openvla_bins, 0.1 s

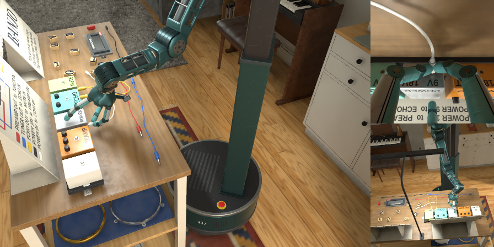R -337 -9 1186, -42 77 47, -7 49 -87, 59, tips 0 -8 148, 10 6 150, -81 47 148. Base. Camera 1668, 1 -74 -68

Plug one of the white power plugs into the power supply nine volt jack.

128 128 128 128 127 129 126 128 128 128 128 128 128 128 128 128 128 128 128
